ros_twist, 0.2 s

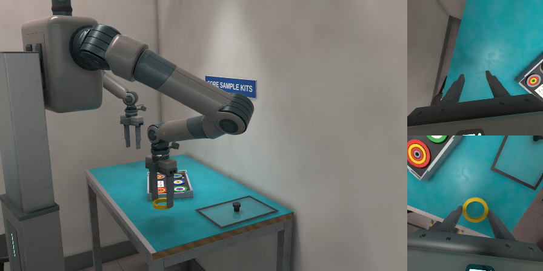R 287 -203 78, 0 -1 -100, 6 -100 1, 77. L 542 420 128, 0 0 -100, 26 -97 0, 64. Camera -435 -1243 612, 65 73 -22, 74 -67 -1

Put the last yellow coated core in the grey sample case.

right_twist: {linear: {x: 0.162, y: 0.171, z: 0.001}, angular: {x: 0.01, y: -0.01, z: 0.09}}
right_gripper: {position: 0.064}
left_twist: {linear: {x: -0.001, y: 0.000, z: 0.000}, angular: {x: 0.00, y: 0.00, z: 0.00}}
left_gripper: {position: 0.064}
